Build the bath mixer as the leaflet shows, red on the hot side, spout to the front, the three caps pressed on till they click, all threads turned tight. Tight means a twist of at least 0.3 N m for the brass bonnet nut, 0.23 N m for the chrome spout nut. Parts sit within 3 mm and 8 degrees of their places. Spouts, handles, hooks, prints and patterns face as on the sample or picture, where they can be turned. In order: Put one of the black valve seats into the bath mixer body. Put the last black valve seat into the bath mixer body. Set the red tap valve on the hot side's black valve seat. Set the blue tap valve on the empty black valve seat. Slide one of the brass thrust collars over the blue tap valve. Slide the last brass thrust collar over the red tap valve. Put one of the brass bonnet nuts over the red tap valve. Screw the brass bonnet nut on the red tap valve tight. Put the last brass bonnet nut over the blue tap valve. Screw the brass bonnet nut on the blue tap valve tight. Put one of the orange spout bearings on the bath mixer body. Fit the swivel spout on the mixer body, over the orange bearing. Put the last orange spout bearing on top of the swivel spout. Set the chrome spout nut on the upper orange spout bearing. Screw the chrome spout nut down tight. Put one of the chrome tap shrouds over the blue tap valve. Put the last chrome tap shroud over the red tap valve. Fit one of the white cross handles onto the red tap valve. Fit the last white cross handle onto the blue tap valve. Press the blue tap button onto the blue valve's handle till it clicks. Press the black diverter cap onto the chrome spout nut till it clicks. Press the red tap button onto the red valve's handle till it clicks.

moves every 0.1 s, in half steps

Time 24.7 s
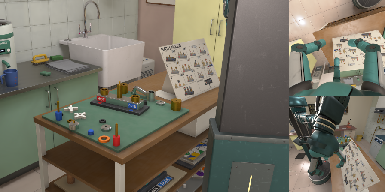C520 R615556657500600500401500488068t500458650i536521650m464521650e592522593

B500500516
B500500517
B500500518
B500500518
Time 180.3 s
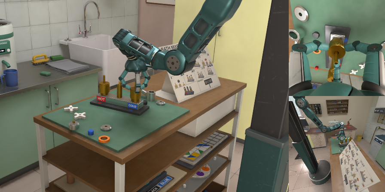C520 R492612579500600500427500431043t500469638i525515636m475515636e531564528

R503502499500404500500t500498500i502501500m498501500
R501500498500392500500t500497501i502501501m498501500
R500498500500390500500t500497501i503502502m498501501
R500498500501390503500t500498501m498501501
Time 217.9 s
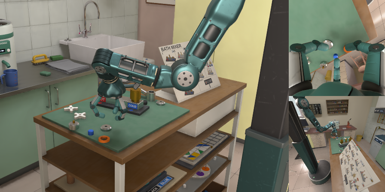C520 R471619519500600500472500404048t500468636i528516636m472516637e532569503

R472556421
R478544440
R484528461
R494514481498502499500
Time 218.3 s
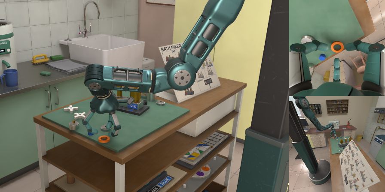C520 R467628508500600500471500404048t500468636i528516636m472516637e528567498

hold
hold
hold
hold
hold
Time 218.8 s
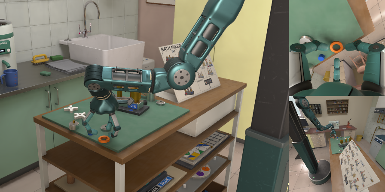C520 R467628508500600500471500404048t500468636i528516636m472516637e527567498

R497516501
R497532503t500499501
R497534503t500502500i497498498m503498498
R497524501t500501500i499499500m501499500
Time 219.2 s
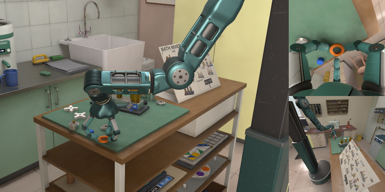C520 R466633508500600500471500404047t500468637i527516636m473516636e526566498

R498512499t500503499i496498498m504498498
Rt500505497i493496497m507496497
Rt500499500i501501501m499500501
Rt500498501
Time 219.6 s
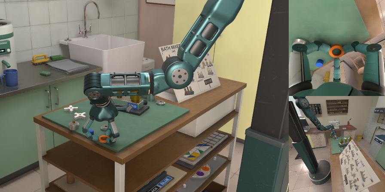C520 R466634508500600500471500404038t500472635i523513634m477513634e526566498

Rt500500501i500500501m500500501
Rt500506498i493496497m507496497
Rt500503500i499499500m502499500
Rt500502501i500500501m500500501
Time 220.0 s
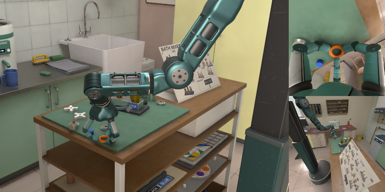C520 R466634508500600500471500404036t500473635i523513635m478513635e526566498

Rt500503499i497498499m503498499
Rt500507497i491495495m509495495
Rt500509495i487493492m513493492
Ri488493493
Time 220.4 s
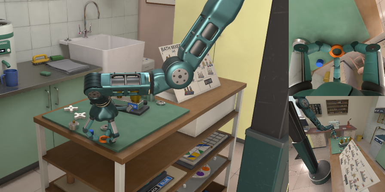C520 R466634508500600500471500404034t500474636i522513635m478513635e526566498

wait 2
R501496503
R501480509
R504464520500502500500
R505452546500504500500
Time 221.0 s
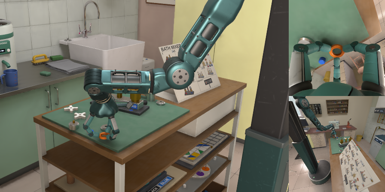C520 R466630510500600500470500405034t500474636i522513635m478513635e527566499

R508446575500504500500
R509446592500506500500
R510450599500506500500
R509454603502506501500
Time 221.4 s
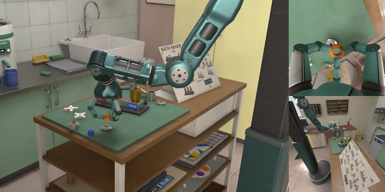C520 R468619527500600499467499406034t500474636i522513635m478513635e528567506

R509458603502506501500
R509460603500506500500
R511462603501506498500
R510464605503508499500
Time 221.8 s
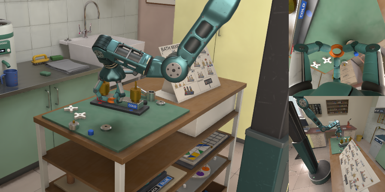C520 R470611549500600499462499407034t500474636i522513635m478513635e526565514

R510466605502508501500
R510466605502506501500
R511468603500506500500
R510470601500506500500i488494493m512494493
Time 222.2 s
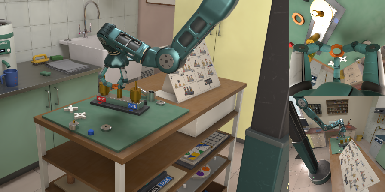C520 R473604571500600499458499409034t500474636i522513635m478513635e522560525

R510474594502506501500
R507482572502504501500
R505490548502504501500
R503496522i488494493m512495493
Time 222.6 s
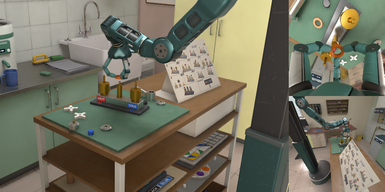C520 R474600587499600499455499411034t500474636i522513635m478513635e520555535

R500498506
hold
Ri488494493m512495493
Ri488494493m512495493
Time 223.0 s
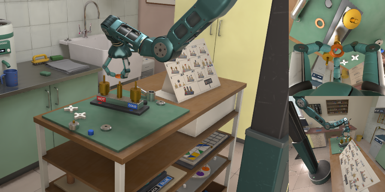C520 R474600588499600500454500411034t500474636i522513635m478513635e520554535

Ri488494493m512495493
Ri488494493m512495493
Ri488494493m512495493
R500504500i488494493m512495493
R501518498499500497500i488494493m512495493
R503532499i488494493m512495493
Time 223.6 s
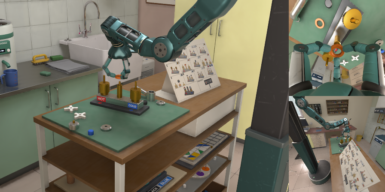C520 R474601588500600500454500411034t500474636i522513635m478513635e520554535

R500536500i488494493m512495493
R500532500i488494493m512495493
R500524500i488494493m512495493
R501518498i488494493m512495493
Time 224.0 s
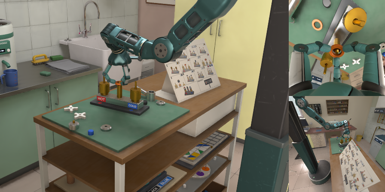C520 R474608588500600500454500411034t500474636i522513635m478513635e520555535

R500516500i488494493m512495493
R500522500i488494493m512495493
R500534500i488494493m512495493
R500546500i488495493m512495493
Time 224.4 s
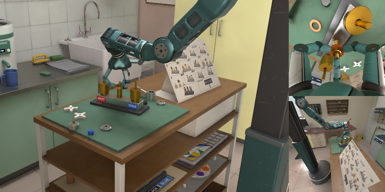C520 R474613588500600500454500411034t500474636i522513635m478513635e520555534

R500550500i488495493m512495493
R500546500i488495494m512495494
R500534500i488495494m512495494
R502522501i488495493m512495493
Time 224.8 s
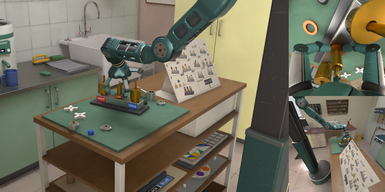C520 R474622588500600500454500411034t500474636i522513635m478513635e520554535

R502510501i488495493m512495493
Ri488495493m512496493
Ri488495493m512496493
Ri488495493m512496493
Rt500506496i491496495m509497495
Rt500502499i497498499m503499499
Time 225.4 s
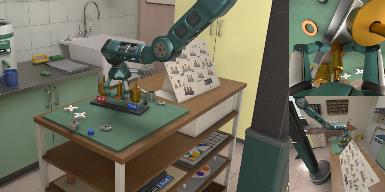C520 R474623588500600500454500411034t500474635i522513635m478513635e519554535

R500500500t500499500i501500500m499500500
hold
R500496500t500498500i502501500m498501500
R501488498t500497500i502501500m498501500
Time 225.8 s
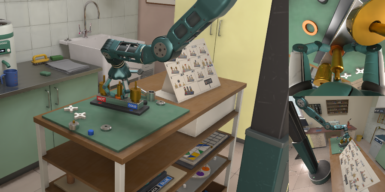C520 R474623588500600500454500411038t500472636i524514635m477514636e519554535

R503478499t500497500i502501500m498501500
R502466501m498501500
R503452503t500499501i502501501m498501501
R508432507
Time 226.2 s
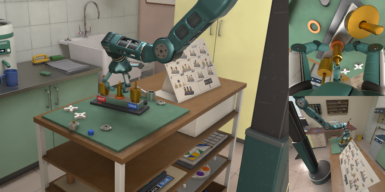C520 R475614588500600500454500411043t500470636i526515636m474515636e521555534

R519416513500498500500t500498501i503501501m497501501
R542422527500494500500t500498500
R565446539499492497500
R581484549499490497500
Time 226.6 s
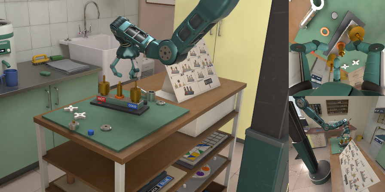C520 R485600594501600500458500409048t500468636i528516636m472516637e525557536

R586518553500490500500
R584546550500490500500
R579556548500490500500
R568560542500492500500
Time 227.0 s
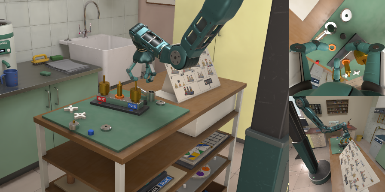C520 R502610605500600499465499406048t500468636i528516636m472516637e536562538

R561560538502492501500
R546550526
R530532517501496498500
R514516509
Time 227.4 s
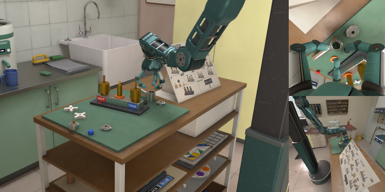C520 R511619610501600499469499405048t500468636i528516636m472516637e541564539

hold
R500500500502500501500
hold
hold
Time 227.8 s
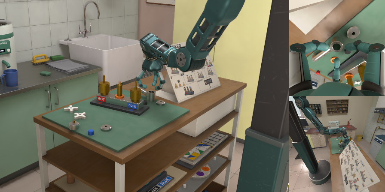C520 R511619610501600500469500405048t500468636i528516636m472516637e542564539

hold
R498514499500502500500
R498528499499502502500
R498534499
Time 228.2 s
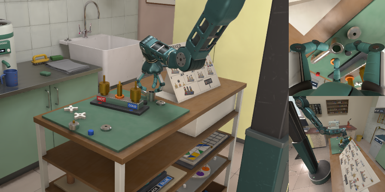C520 R510623610500600500468500405048t500468636i528516636m472516637e542564539

R500532500
R500524500t500502500i497498499m503498499
R500516500i499499500m501499500
Rt500503499i496498498m504498498
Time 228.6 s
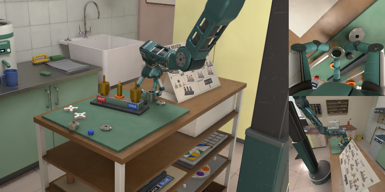C520 R510627610500600499468499405044t500469636i526515636m474515636e542564539

R500502500t500501500i501500500m499500500
Rt500499500
hold
Rt500503501i498499501m502499501
Rt500503500i496498500m504498500
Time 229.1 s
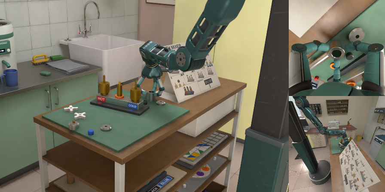C520 R510627610500600500468500405043t500471637i526515636m474515637e542564539

R500502500t500505500i496498500
Rt500505500i496498500m504497500
Rt500499500i500500501m501500500
R500500500t500505496i491495495m509495495
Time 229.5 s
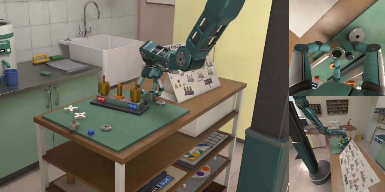C520 R510627610500600500468500405038t500473637i523513637m477513637e542564539

Rt500512492i483490488m517490488
Rt500517489i478487482m522487482
Ri479488484m521488484
hold
R500498500
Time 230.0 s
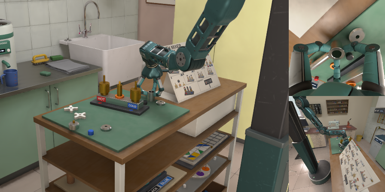C520 R510628610500600500468500405035t500474636i522513635m478513635e542564539

Rt500516490
R500496500
hold
R500494500
R497478501502504501500
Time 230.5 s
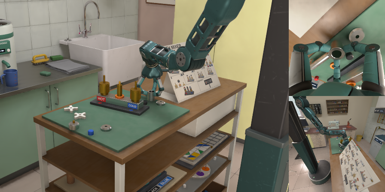C520 R511627610500600499468499405035t500474636i522513635m478513635e542564539

R495460502504508501500
R489454509507520504500
R481456512509530505500
R476462515510536508500
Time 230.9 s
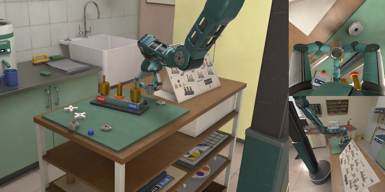C520 R508619612498600504456502410035t500474636i522513635m478513635e540563540

R476470515509538510500
R478476514508538509500
R478478514508536509500
R476480513509536511500
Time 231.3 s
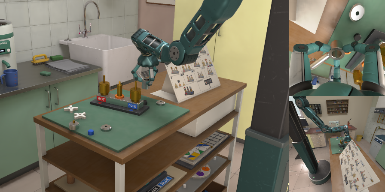C520 R503613615494599511433504426035t500474636i522513635m478513635e535559543

R476480513509538511500
R476480513506538513500
R477482511506536513500
R477484511506536513500
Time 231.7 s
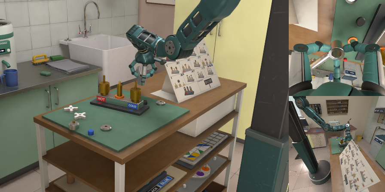C520 R498610618489598518415500447035t500474636i522513635m478513635e531555547

R475484511506538515500
R476484509503538516500
R478484509503536516500
R478484509501536515500
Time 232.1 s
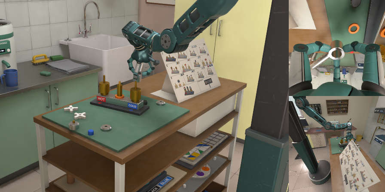C520 R493607621484596525404492472035t500474636i522513635m478513635e527549550

R478486507501536515500
R477486505501536515500
R477486505499536516500
R479486506499536516500
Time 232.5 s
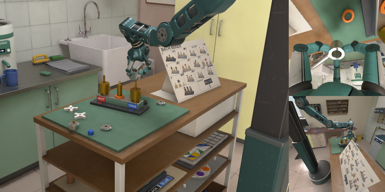C520 R488604622481594529402481498035t500474636i522513635m478513635e524544554

R480486504499536516500
R480486502497536516500
R480486502496534518500
R481488500496534518500
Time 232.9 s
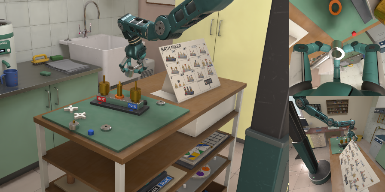C520 R484602623478592532408469524035t500474636i522513635m478513635e522539557

R481488500494536517500
R482488498494536517500
R484488497492536516500
R485488495492534516500
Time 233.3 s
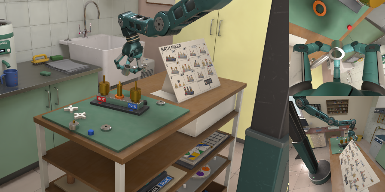C520 R480600622475591534422460548035t500474636i522513635m478513635e521535559

R484488497492534516500
R484490492490534516500
R484488492489534513500
R486488491489534513500
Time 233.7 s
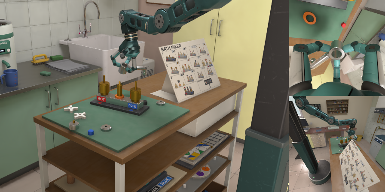C520 R476597621474590534442457569035t500474636i522513635m478513635e521533561

R489488490489534513500
R489490488488536515500
R489490488487536514500
R490492486487534513500
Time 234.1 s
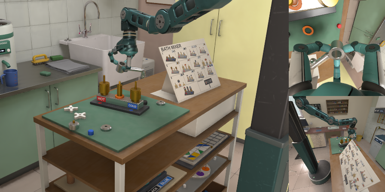C520 R474596619473590534466459585035t500474636i522513635m478513635e522534562

R490490486488534511500
R493492485486534510500
R493490485486532510500
R497494490491520508500
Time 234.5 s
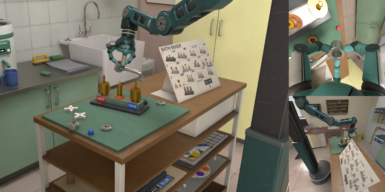C520 R472594616474591531492466594035t500474636i522513635m478513635e524536561

R499496496497508503500
hold
hold
R498496493493514502500
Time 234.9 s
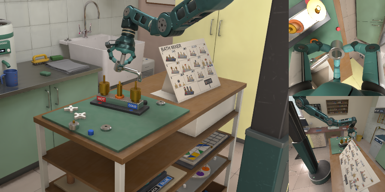C520 R472594616474591531496467594035t500474636i522513635m478513635e524537561

R494494485487530506500
R496492482485536507500
R496490480485536507500
R499490478485536506500
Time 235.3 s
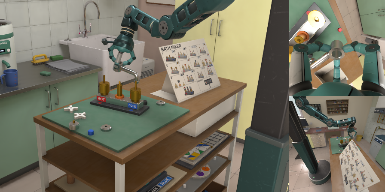C520 R471592612476593527519477595035t500474636i522513635m478513635e526540559

R499492478484536505500
R499494478484536505500
R499492478484536505500
R500494477484536503500
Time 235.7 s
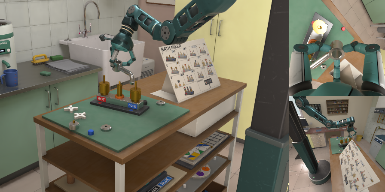C520 R470591607480595522545489589035t500474636i522513635m478513635e528544557

R501492477485536501500
R502494475485536501500
R502494475485536501500
R502496475485538499500
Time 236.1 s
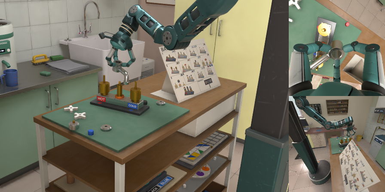C520 R471590602484597517567498574035t500474636i522513635m478513635e530548554

R504494476486538497500
R505496474486538497500
R505496474486536497500
R507498475486536497500
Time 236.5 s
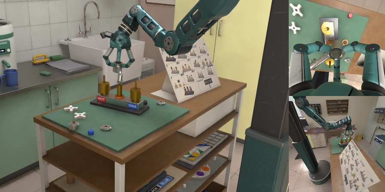C520 R472590597489599511585503553035t500474636i522513635m478513635e531552550

R506498477489538496500
R507500475489538494500
R507500475487538494500
R506502477489536494500
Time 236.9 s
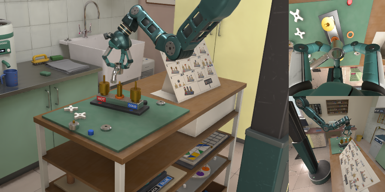C520 R473590592495600505596503528035t500474636i522513635m478513635e532556546

R505506479492534493500
R506512483494526494500
R504512489495516496500
R502508494496508499500
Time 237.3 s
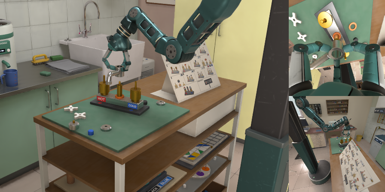C520 R474592588500600501600500509035t500474636i522513635m478513635e532558542

hold
hold
hold
hold
R503518499500502500500
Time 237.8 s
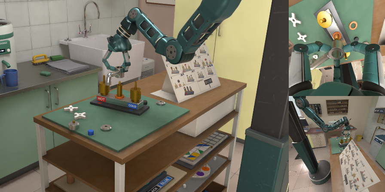C520 R474593588500600500600500507035t500474636i522513635m478513635e532558542

R503536499
R503542499
R500532500
R501524498
